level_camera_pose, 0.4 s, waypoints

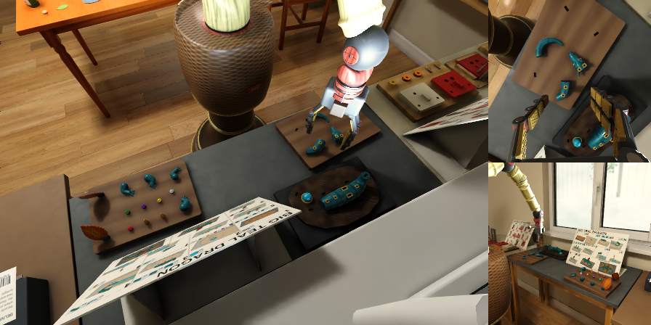R 230 592 442, 0 100 -1, 89 0 -46, 92. Camera 694, -1 86 51, 100 2 0
R558648361500600499589500454092

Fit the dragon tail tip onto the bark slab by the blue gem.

R560653387500600500600500497092
